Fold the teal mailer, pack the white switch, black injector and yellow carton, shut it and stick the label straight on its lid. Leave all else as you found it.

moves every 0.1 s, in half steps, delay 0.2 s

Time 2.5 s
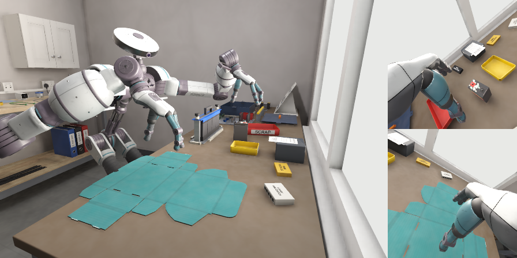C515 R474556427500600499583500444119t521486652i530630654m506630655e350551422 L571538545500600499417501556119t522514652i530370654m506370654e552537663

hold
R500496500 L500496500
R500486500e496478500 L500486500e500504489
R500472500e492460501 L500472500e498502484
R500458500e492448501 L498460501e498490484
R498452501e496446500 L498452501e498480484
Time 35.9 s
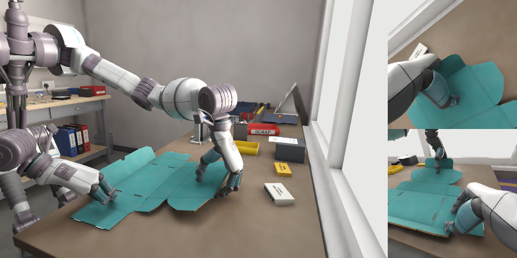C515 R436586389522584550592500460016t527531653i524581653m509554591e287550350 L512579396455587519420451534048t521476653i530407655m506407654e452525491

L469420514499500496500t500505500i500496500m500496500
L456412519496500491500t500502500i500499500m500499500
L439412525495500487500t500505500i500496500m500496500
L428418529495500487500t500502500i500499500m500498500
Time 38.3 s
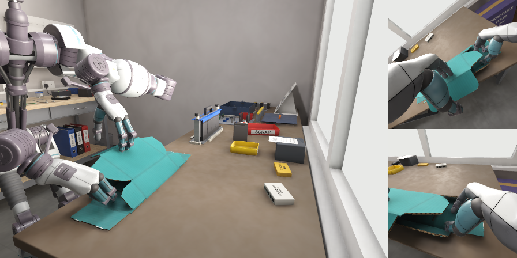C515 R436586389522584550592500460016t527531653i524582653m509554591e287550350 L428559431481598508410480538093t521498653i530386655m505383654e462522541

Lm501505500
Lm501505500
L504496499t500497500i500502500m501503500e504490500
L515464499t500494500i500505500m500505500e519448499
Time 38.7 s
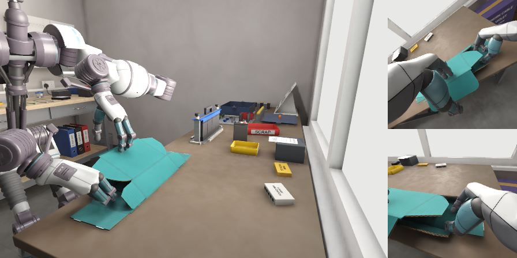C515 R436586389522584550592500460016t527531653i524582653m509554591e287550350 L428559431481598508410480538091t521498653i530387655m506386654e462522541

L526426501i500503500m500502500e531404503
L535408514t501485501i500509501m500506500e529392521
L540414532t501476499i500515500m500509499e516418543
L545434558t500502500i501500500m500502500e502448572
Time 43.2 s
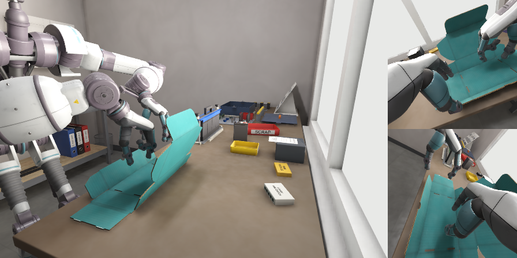C515 R456568418500600499568500573030t521523653i522593654m509554593e340534351 L461565467496596473408507539080t522492653i530392654m506392654e441501607

R496572500 L498504501
R496560501 L493530505499498498500
R498550501e492514507 L492560507e499516496
R498536501 L511572500500498500500
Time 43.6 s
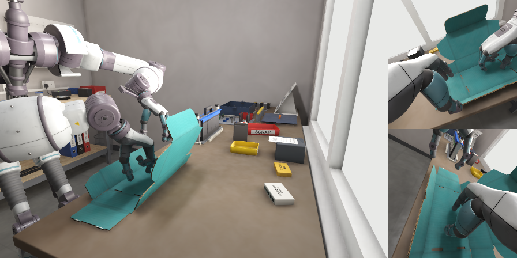C515 R455583418500600500567500574030t521523653i522593654m509554593e337540353 L461565467496596473408507539080t522492653i530392654m506392654e441502607

L540562487
R499536498 L562538472
Ri499502501 L569508463
L559486448
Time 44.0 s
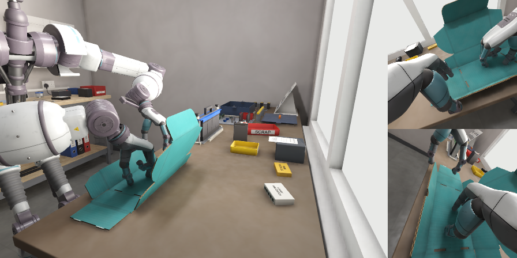C515 R455586419501600499568500574031t521522653i522592654m509554593e337540354 L465578466496596473408507538080t521492653i530392654m506392654e443507604

Ri499503502 L539480434e534520442
Ri499504501 L512480425e535524435
Rt500503501i499505501 L488488423e532530432
L465502430e525538435
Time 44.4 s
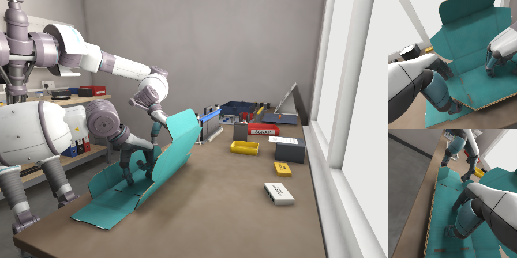C515 R455586419501600500567500574031t521521653i522591654m509554593e337540354 L474576457496596473408507538081t520493653i530392654m506392654e447510597

Ri499505501 L459510447t502498500
Ri499505501 L486506503491500504500
L522498558479500508500t502500500
Ri499506500 L548494589472500511500
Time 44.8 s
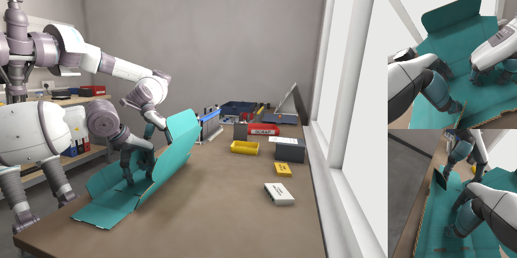C515 R455586419501600500567500574030t521522654i522592655m509554593e337540354 L468575444496596473408507538079t520492653i530392654m506392654e452517584

L550498588471502513500
L553506578469502514500t500501500e449438590
Rt501502500 L553510567469502514500t499501500e455446573
L554512557468502512500e466456551
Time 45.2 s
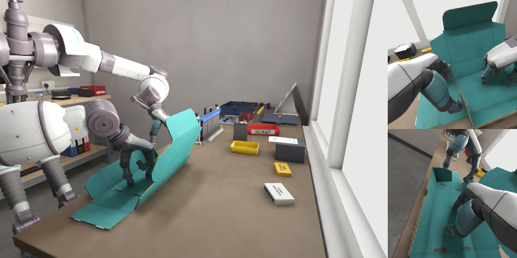C515 R455586419500600499567500574030t521523654i522592654m509554593e337540354 L474574459489589456408507538079t522491653i530392654m506392654e441505607

Ri499506501 L561510543472502511500e479474529
Ri499506501 L576512514481500507500e502496499
Rt501501500 L578516481
L540530453
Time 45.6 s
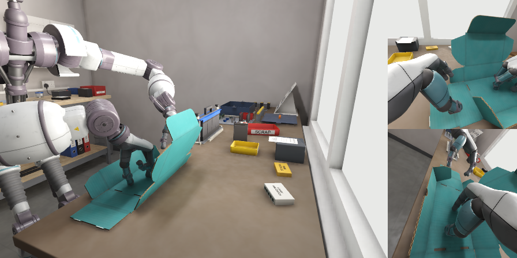C515 R454586418500600499567500574030t521523654i522592654m509554593e337540354 L485575468481578440408507538080t521492653i530392654m506392654e437500613

Ri499507501 L486542446
L444532472
Rt501501500 L428506502
L425486505
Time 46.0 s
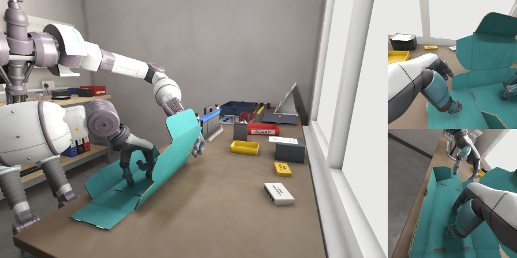C515 R455586418500600500567500574030t521523653i522592655m509554593e337540354 L490580461480576438408507538080t521492653i530392654m506391654e440506607

Ri499508501 L427482483
L443482451i500502500
L460490429e522534462
L483502416i501502500
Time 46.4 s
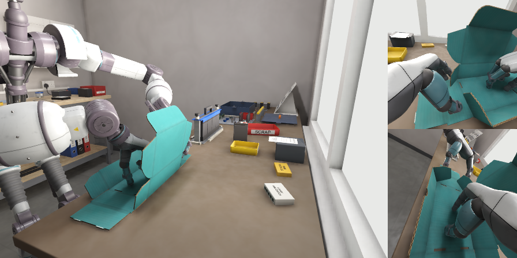C515 R454586418501600500567500574030t521523653i522592655m509554593e337540354 L473578459482577438407508537080t521492653i530390654m506391654e437509610

Ri499509501 L501512425
L516510485499502503500t502500500
Ri499509500 L525498555497502503500
L534486594496502501500
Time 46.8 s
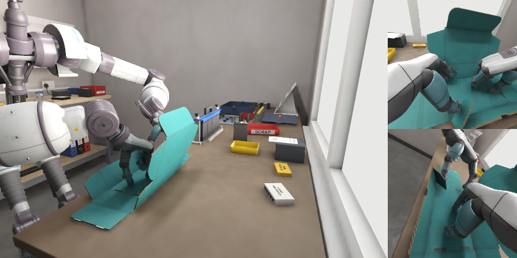C515 R454586418501600500567499574030t521523653i522592655m509554593e337540354 L469578445481576438408507538079t520492653i530393654m506391654e441516601

Rt500501500 L534482590499504496500t500498500i500503500m500502500
L532480563512514481500t500494500i500506500m500505500
L527480537524526467500t500491500i500509500m500508500
L525480521531532458500t500489500i500510500m500510500
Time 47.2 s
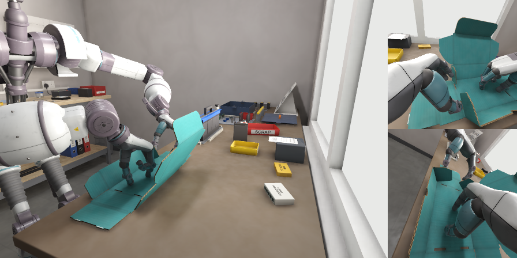C515 R454586418501600499567500574030t521523653i522593654m509554593e337540354 L475574462481576438409509540077t522491653i530394654m506392654e436503613

L527482520531532458500t499489500i500511500m500511500
Ri499506501 L526482522531532458500t499490500i500511500m500511500
Rt500504500i500498500m500500499 L528484524530532461500t500491500i500511500m500511500
Rt501507500i501494500m500499496 L526490524530532461500t500491500i500504500m500510500
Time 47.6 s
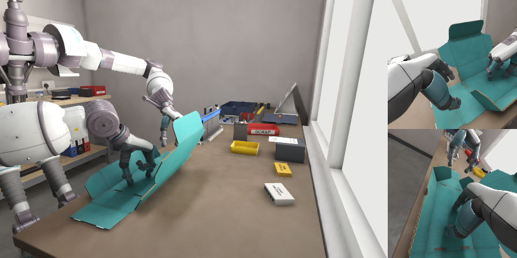C515 R454586418501600500567500574030t521523653i522593654m509554593e337540354 L479571467493589456422523559055t522480653i530405654m506403654e437498614

Rt501509499i501493499 L527500531527528464500t500497500i500504500m500505500
Ri501493500m500500496 L532522550519518476500t500498500m500503500
Rt501509499i501494500m500500496 L535538564t500501500i499500500m499500500
Ri500495500m500500496 L525534550t501488498i499507499m500504499
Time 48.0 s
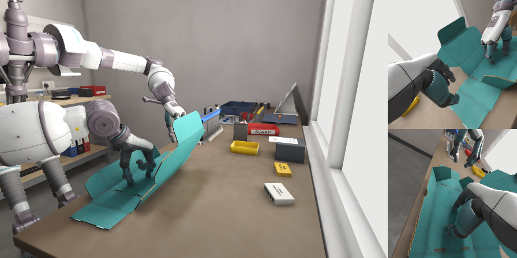C515 R455586419500600499567500574030t521522653i522592654m509553589e337540354 L485569475514596476447528580034t521470653i530415654m506415654e435493616

Rt500507500m500500496 Lt500499500i500501500m500501500
Rt500504500i500498500m500500496 Lt500498500i500501500m500501500
Rt500502500i500499500m500501497 Lt499503501i500497501m500499501
Rm500501500
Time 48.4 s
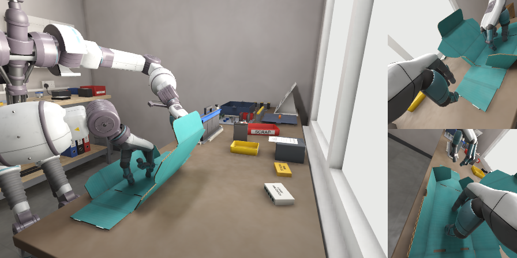C515 R455586419501600500567500574027t521524653i522591654m509554584e337540354 L489573483515596477448528581027t522465653i530419654m506418654e433491619

Rt500501500i500500501m500501503
Rt500500501m500500504 L506504498
Ri500501501m500500504 L507506495
Rm500500504 L507506495
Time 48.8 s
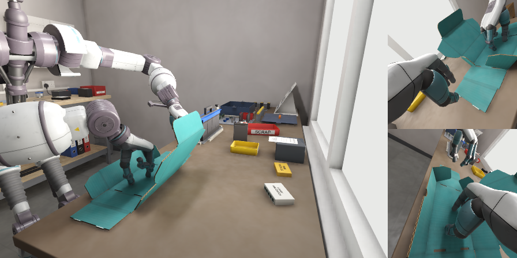C515 R455586419501600500567500574028t521524653i522591654m509555584e337540354 L489573483515596477448528581030t521467653i529417655m506417655e433491619

Rt500499500
Rm500500502
Rm500500502
Ri500502500 L504514499
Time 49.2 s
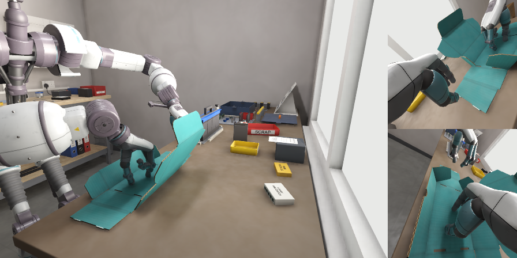C515 R455586419501600500567499574028t521524653i522590654m509555589e337540354 L490573482515596477448528581030t521467653i529416655m506417655e433491618

L504536499
L501554497e510514488
L501556497
L502542493
